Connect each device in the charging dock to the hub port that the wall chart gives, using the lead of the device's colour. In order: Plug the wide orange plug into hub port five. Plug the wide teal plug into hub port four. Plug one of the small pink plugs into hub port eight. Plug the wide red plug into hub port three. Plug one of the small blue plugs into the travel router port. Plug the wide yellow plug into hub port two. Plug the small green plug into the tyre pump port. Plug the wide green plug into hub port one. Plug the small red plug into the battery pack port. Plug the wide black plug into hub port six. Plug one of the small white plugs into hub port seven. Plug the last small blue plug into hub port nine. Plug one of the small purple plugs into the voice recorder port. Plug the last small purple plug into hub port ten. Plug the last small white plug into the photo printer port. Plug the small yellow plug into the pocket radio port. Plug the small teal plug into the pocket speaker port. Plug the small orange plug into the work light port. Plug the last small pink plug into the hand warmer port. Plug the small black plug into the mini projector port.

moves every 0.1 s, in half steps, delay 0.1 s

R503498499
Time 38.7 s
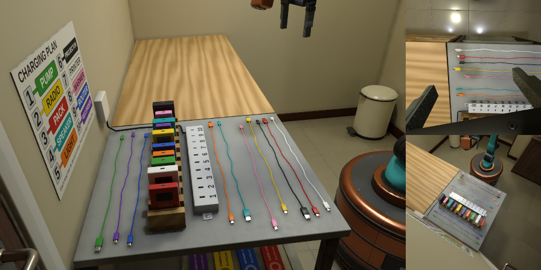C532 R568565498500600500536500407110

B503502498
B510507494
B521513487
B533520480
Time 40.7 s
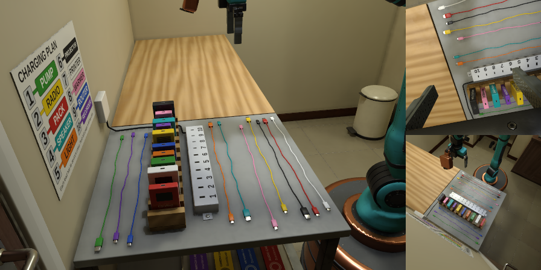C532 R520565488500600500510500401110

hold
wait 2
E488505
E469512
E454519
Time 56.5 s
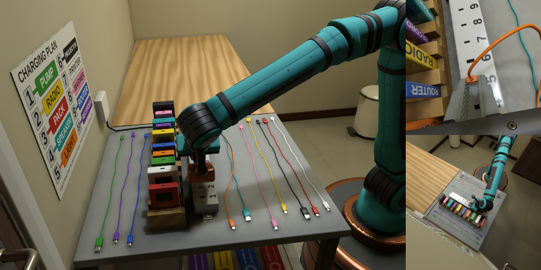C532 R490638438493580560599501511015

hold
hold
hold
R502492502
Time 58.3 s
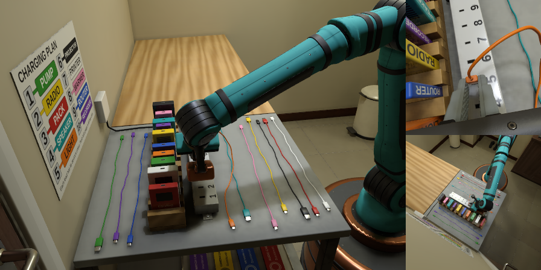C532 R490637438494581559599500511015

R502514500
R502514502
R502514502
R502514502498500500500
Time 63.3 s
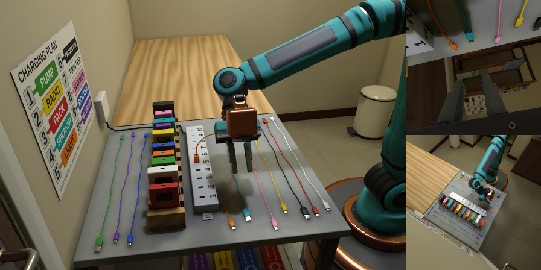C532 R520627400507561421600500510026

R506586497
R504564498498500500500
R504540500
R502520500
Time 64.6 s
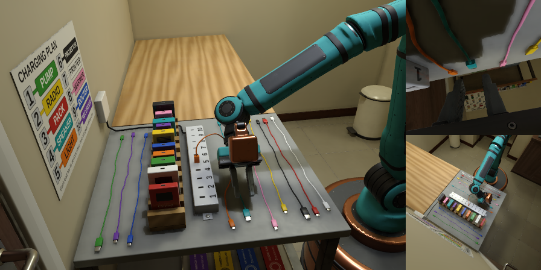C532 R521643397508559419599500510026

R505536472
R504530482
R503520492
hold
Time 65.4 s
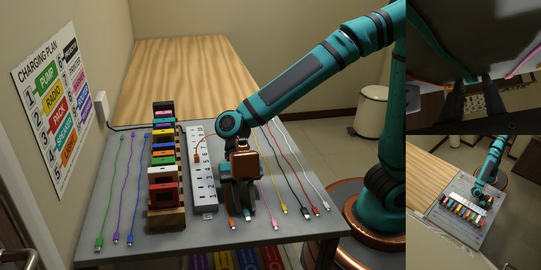C532 R522649392509559419599500511026

hold
hold
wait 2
R500490500
R500478500
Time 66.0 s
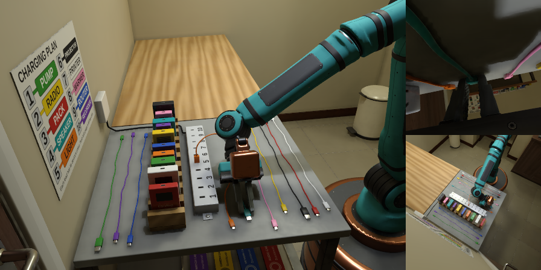C532 R522649392509559419599500511015

R500450500
R502420502
R497392506506500501500
R493376511514500502500
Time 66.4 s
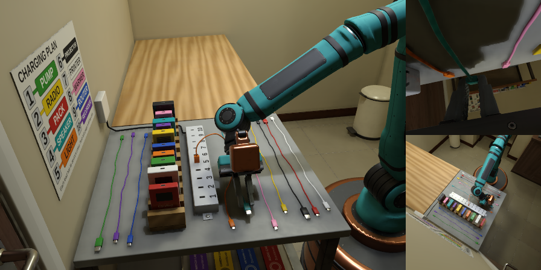C532 R522640392509559420599500511015

R481380524532500506500
R470396537549500508500
R456418553567500510500
R444436564581500511500
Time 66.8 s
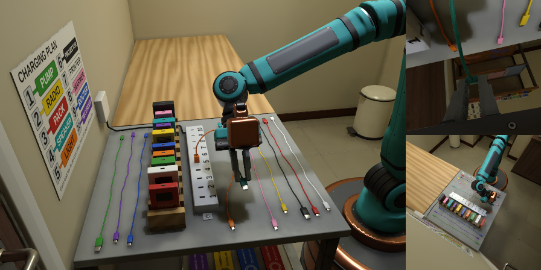C532 R518623397507575434599500511015

R437446573591500512500
R434448579595500515500
R432448581597502516500
R434448581597502516500
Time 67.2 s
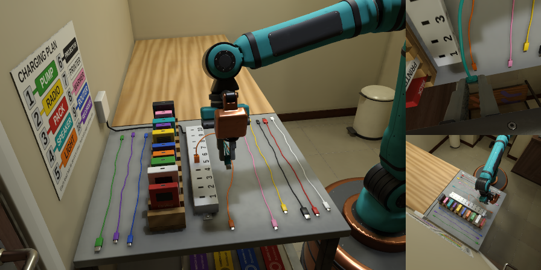C532 R508615409502597477599501512015

R432458580599502516500
R434468581597500514500
R439488575593500513500
R445508568585500512500
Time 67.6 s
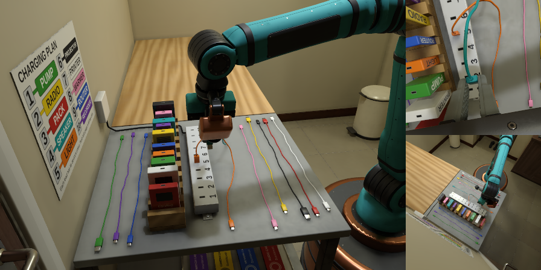C532 R497610421494596527599503512015

R457538553567500510500
R469566538550500506500
R483592524530500504500
R493604511
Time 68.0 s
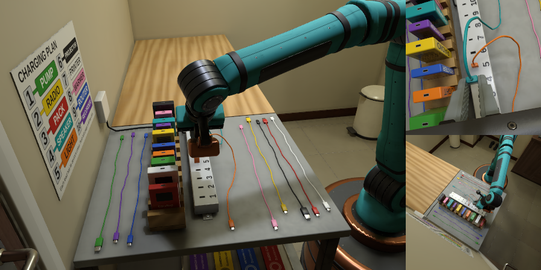C532 R491618428490583556599503513015

R499598504
R502582502
R502558502
R502538502
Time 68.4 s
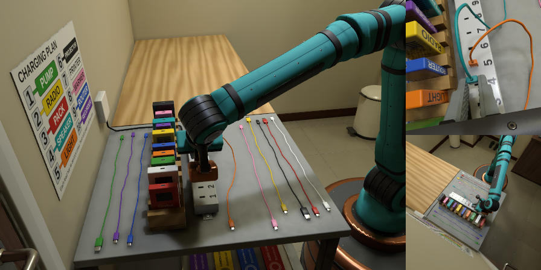C532 R491632429490581558599503513015

R502520500
hold
hold
hold
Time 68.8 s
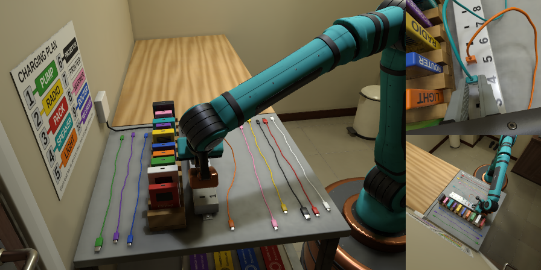C532 R491635428490581558599503513015

R502498502
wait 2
R502500502
R504504503
R504508503
R504510503
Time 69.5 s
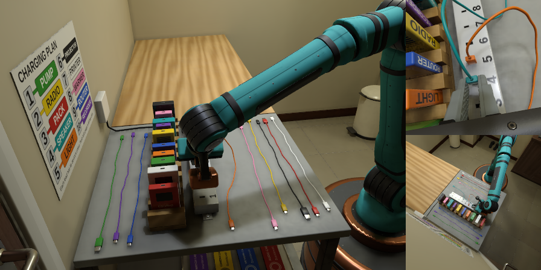C532 R491635429490581558599503513015

R502512502
R502512502
R502512502
R502512502
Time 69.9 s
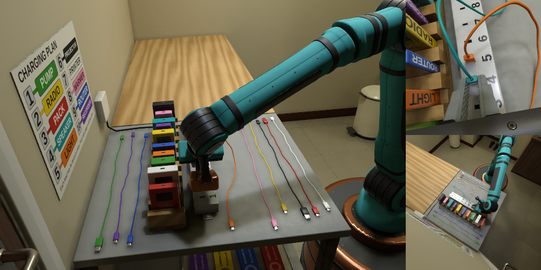C532 R491637429490581558599503513015

R502516502
R502520502
R502524502
R501522504
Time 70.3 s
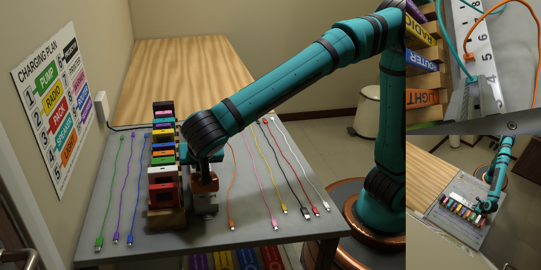C532 R491639429490581558599503513015

R501518504
hold
R502510502
R502502502
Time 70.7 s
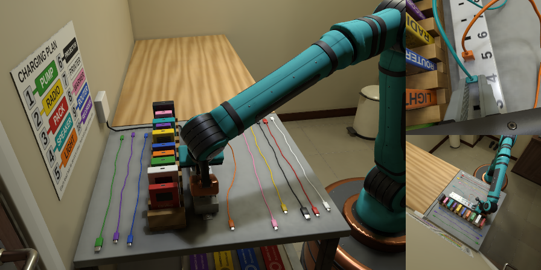C532 R491640429490581558599503513015

R502500500
hold
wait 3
R502498502500500500500
hold
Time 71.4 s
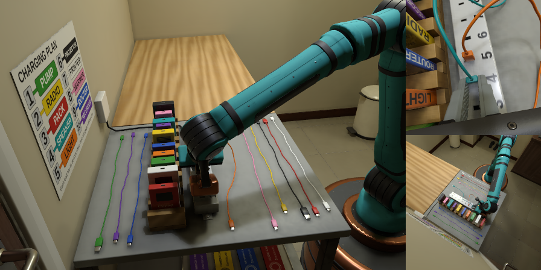C532 R491640429490581558599502513015

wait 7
R502498502500500500511
hold
hold
hold
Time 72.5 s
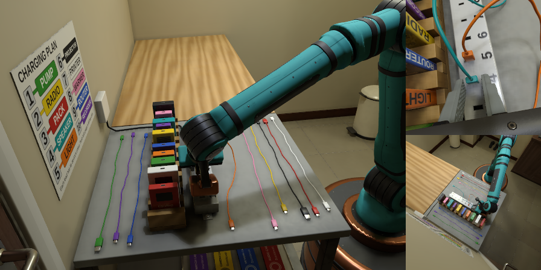C532 R491640429490581559599502513026

R502494498
R503488494498500502500
R504474486
R507454477
R508428471
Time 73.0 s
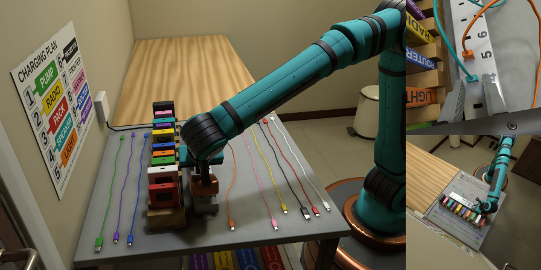C532 R491638427490581558599503513026

R508400471
R510384483499506504500
R512384502500516512500
R519400523499532522490
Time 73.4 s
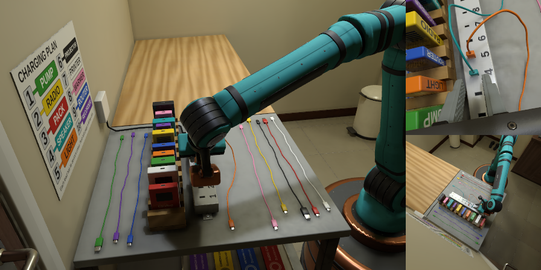C532 R492626423490581558599503513026

R525428543500548534500
R532456558501560544500
R536476568502568550500
R538488573500572554500
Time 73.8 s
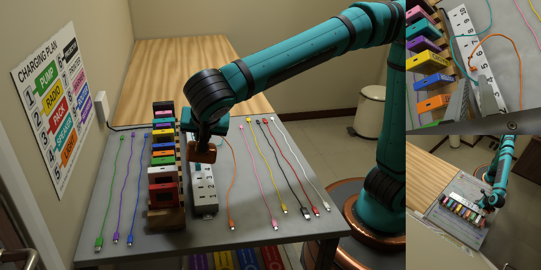C532 R496613429490579560597522487016

R540492574500574557500
R540500574501572560500
R539506573501572560500
R539514574502570561500
